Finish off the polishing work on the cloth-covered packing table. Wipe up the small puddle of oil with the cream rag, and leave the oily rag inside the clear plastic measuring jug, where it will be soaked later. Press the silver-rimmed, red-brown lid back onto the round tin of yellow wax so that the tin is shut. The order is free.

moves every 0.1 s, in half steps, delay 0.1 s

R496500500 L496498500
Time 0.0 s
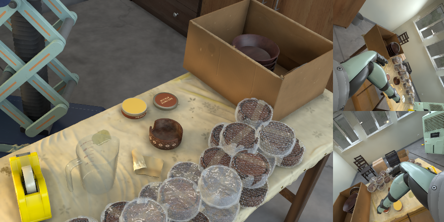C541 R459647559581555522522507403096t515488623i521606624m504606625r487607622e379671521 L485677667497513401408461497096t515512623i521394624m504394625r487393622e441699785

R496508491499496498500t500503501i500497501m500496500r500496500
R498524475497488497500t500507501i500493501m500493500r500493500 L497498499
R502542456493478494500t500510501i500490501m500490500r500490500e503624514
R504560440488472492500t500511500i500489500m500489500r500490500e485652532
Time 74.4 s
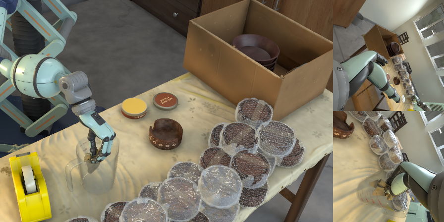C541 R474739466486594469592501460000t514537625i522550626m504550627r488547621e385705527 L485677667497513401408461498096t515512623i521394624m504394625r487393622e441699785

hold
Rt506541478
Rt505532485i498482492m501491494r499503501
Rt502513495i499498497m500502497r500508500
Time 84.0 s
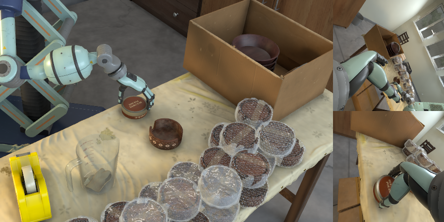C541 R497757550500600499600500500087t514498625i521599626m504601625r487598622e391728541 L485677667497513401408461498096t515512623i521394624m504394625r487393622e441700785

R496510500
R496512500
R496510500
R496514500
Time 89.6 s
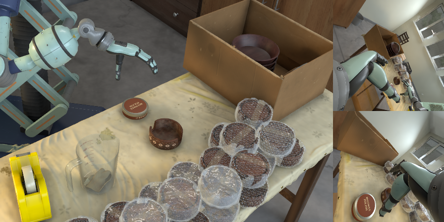C541 R496726550533593482594467503096t508485621i522615620m504615624r486614619e384725539 L485677667497513401408461498096t515512623i521394624m504394625r487393622e441700785

hold
R496500500
hold
hold
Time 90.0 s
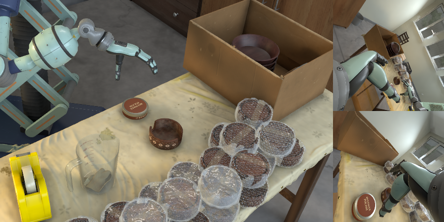C541 R496726550533593482594467503096t508485621i522615620m504615624r486614619e384725539 L485677667497513401408461498096t515512623i521394624m504394625r487393622e441700785

hold
hold
hold
hold
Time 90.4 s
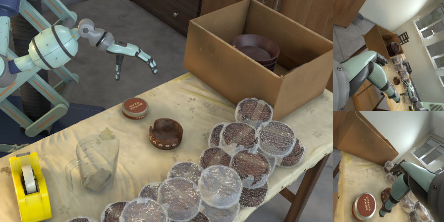C541 R496726550533593482594467503096t508484621i522615620m504615624r486614619e384725539 L485677667497513401408461498096t515512623i521394624m504394625r487393622e441700785

hold
hold
hold
hold
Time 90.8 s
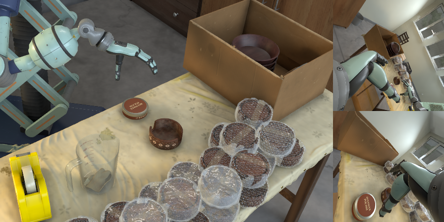C541 R496726550533593482594467503096t508484621i522615620m504615624r486614619e384725539 L485677667497513401408461498096t515512623i521394624m504394625r487393622e441700785

hold
hold
hold
hold
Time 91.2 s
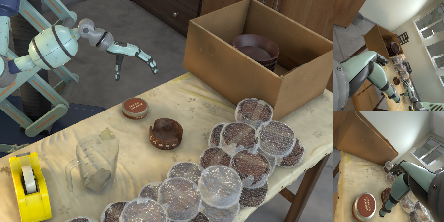C541 R496726550533593482594467503096t508484621i522615620m504615624r486614619e384725539 L485677667497513401408461498096t515512623i521394624m504394625r487393622e441700785

hold
hold
hold
hold
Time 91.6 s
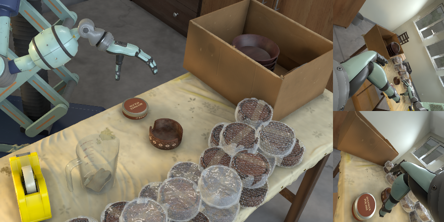C541 R496726550533593482594467503096t508484621i522615620m504615624r486614619e384725539 L485677667497513401408461498096t515512623i521394624m504394625r487393622e441700785

done
